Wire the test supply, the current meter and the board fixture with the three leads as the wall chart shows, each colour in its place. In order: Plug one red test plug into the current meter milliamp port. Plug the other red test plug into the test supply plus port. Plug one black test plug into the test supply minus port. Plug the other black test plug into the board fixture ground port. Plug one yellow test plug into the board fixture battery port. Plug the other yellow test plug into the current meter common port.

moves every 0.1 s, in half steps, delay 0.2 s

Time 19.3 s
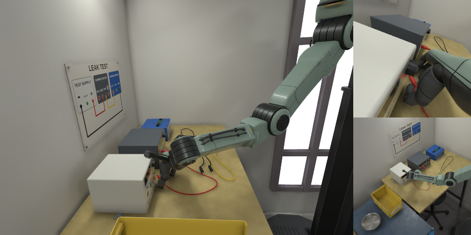C518 R475611405464593508505494600022t522528628i523585631m508553589r486548580e576553406

R499500502503500499500t500511500
R499500502504500501500t500502499i500497498m500500499r500500499
R500500500504500501500t500506497i501493496m500500496r500500497
R500498500503500499500t501510495i502488494r500500496
R500500500503500499500t500507497i501492497m500500496
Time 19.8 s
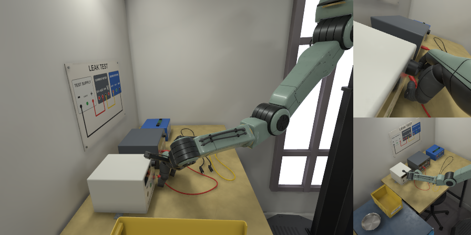C518 R475611405464593510505492599009t523537628i524577630m508553589r486548579e576553405

R500502500503500499500t500504499i500496500m500500496r500500497
Rt500504499i500496500m500500496r500500497
Rt500505499m500500496r500500497
Rt500506499i501494499m500500496r500501497
Rt500505499r500501497
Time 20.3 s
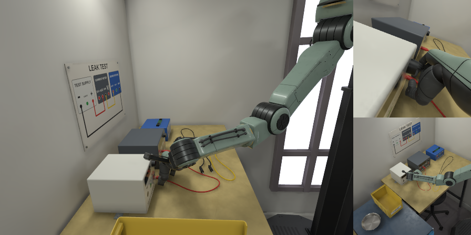C518 R475610405464593512505490599000t523542626i525570628m508553582r486548574e575552404

R502506501t500504499i501496500m500500497r500501497
Rm500501497r500501497
Rt501510496i501492497m500501499r500502498
R500506500t501514493i502487493
R501498498m500501500r500501499
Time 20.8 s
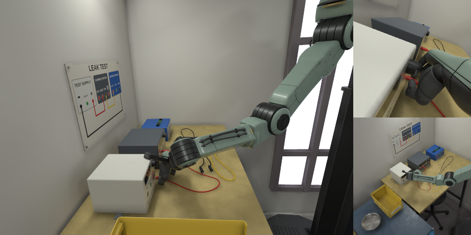C518 R475610405465593512505490599000t523542627i525569629m508554577r486550569e575552405

R504490498t501512495i502489495m500500499r500501499
R513474495498500499500t500507497i501493497m500500498r500501498
R526458491497502498500
R540448481496504499500
R556444471494506498500t501509496i502491496
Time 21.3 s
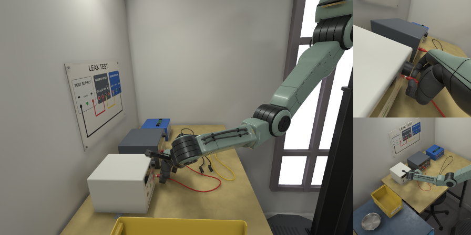C518 R477607404465593511506491599000t523543628i525568630m508554576r486552567e577554405

R565448457492506497500t501511495i502490495r500500501
R563462451492506497500t501512494i502488494
R529496457493506496500t501514492i502487492
R489526466493504496500t502516491i503486491
R474530482495502497500
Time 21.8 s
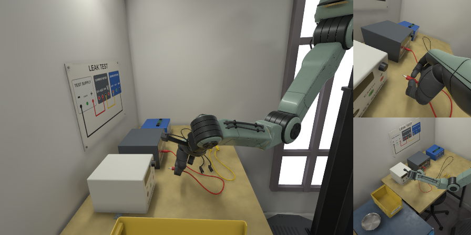C518 R493594394467594506510497599000t523543628i524568630m508554575r486552567e585560403

R479520495497502498500
R490508500
R497500501
Rt501513493i501487492
Rt501509495i501491494r500500499
